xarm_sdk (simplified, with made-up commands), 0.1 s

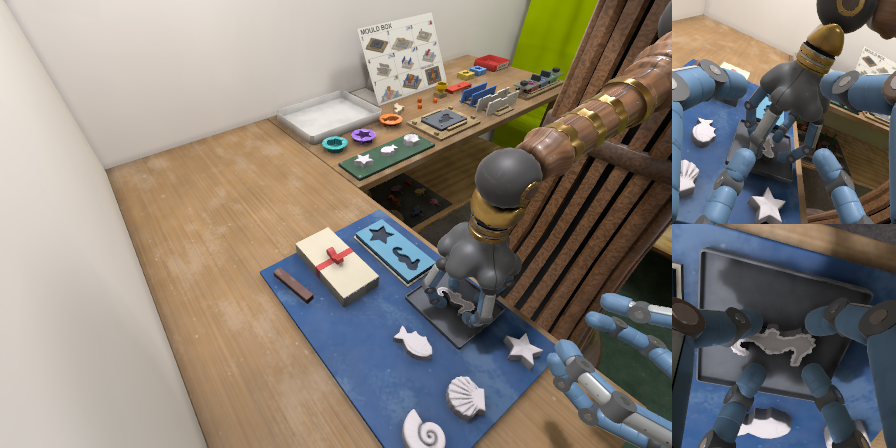R 528 31 862, 0 0 -100, 51 86 0, 56, tips 0 -38 179, 38 0 179, 0 38 179, -38 0 179. L 570 213 1024, -1 -100 0, -35 0 94, 88, tips 0 53 179, 53 0 179, 0 -54 179, -53 0 179. Base. Camera 934 208 1418, -41 -61 -68, -81 58 -3
right.set_servo_cartesian([528.3, 30.7, 861.8, 180.0, 0.1, 149.0])
right.set_gripper_position(244)
right.move_thumb(0.0, -38.0, 178.9)
right.move_index(37.6, 0.0, 179.0)
right.move_middle(0.0, 37.6, 179.0)
right.move_ring(-37.6, 0.0, 179.0)
left.set_servo_cartesian([570.4, 213.0, 1024.2, 89.9, -20.2, -0.4])
left.set_gripper_position(381)
left.move_thumb(0.0, 53.5, 179.0)
left.move_index(53.5, 0.0, 178.7)
left.move_middle(0.0, -53.7, 179.1)
left.move_ring(-53.5, 0.0, 178.7)
base.move(0.0, 0.0, 0.0)

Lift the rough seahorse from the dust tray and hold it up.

right.set_servo_cartesian([528.2, 30.4, 854.5, 179.9, 0.2, 149.0])
right.set_gripper_position(243)
right.move_index(37.9, 0.0, 179.3)
right.move_middle(0.0, 37.8, 179.3)
right.move_ring(-37.8, 0.0, 179.3)
left.set_servo_cartesian([570.4, 213.1, 1024.2, 89.9, -20.2, -0.4])
left.set_gripper_position(382)
left.move_thumb(0.0, 53.4, 179.0)
left.move_index(52.9, 0.0, 178.5)
left.move_middle(0.0, -54.2, 178.8)
left.move_ring(-52.9, 0.0, 178.5)
